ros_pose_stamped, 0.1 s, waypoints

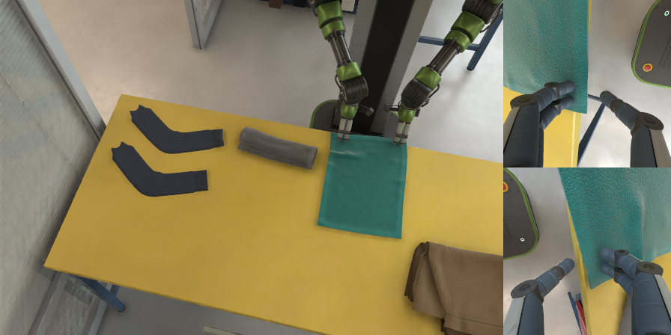R 330 -87 808, 42 0 -91, 91 0 42, 35, tips 0 -26 146, 12 25 147, -12 25 147. L 304 112 808, 42 -1 -91, -91 0 -42, 35, tips 0 26 145, 12 -26 146, -12 -25 147. Base. Camera 1324 -147 2328, -45 -14 -88, -23 97 -3
right_pose: {position: {x: 0.3302, y: -0.0868, z: 0.8081}, orientation: {x: 0.691, y: 0.690, z: 0.152, w: 0.152}}
right_gripper: {position: 0.0346}
right_thumb: {thumb_x: 0.0000, thumb_y: -0.0264, thumb_z: 0.1456}
right_index: {index_x: 0.0115, index_y: 0.0253, index_z: 0.1466}
right_middle: {middle_x: -0.0115, middle_y: 0.0253, middle_z: 0.1465}
left_pose: {position: {x: 0.3039, y: 0.1115, z: 0.8083}, orientation: {x: -0.690, y: 0.691, z: -0.153, w: 0.148}}
left_gripper: {position: 0.0346}
left_thumb: {thumb_x: 0.0000, thumb_y: 0.0264, thumb_z: 0.1454}
left_index: {index_x: 0.0115, index_y: -0.0255, index_z: 0.1463}
left_middle: {middle_x: -0.0115, middle_y: -0.0252, middle_z: 0.1472}
base: {forward: 0.0000, left: 0.0000, turn_left: 0.000}

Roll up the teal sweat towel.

right_pose: {position: {x: 0.3211, y: -0.0870, z: 0.8029}, orientation: {x: 0.674, y: 0.671, z: 0.221, w: 0.217}}
right_gripper: {position: 0.0347}
right_thumb: {thumb_x: 0.0000, thumb_y: -0.0270, thumb_z: 0.1449}
right_index: {index_x: 0.0115, index_y: 0.0244, index_z: 0.1466}
right_middle: {middle_x: -0.0115, middle_y: 0.0245, middle_z: 0.1465}
left_pose: {position: {x: 0.3041, y: 0.1105, z: 0.8019}, orientation: {x: -0.672, y: 0.673, z: -0.221, w: 0.219}}
left_gripper: {position: 0.0344}
left_thumb: {thumb_x: 0.0000, thumb_y: 0.0272, thumb_z: 0.1452}
left_index: {index_x: 0.0115, index_y: -0.0246, index_z: 0.1463}
left_middle: {middle_x: -0.0115, middle_y: -0.0248, middle_z: 0.1464}
base: {forward: -0.0002, left: 0.0006, turn_left: 0.000}
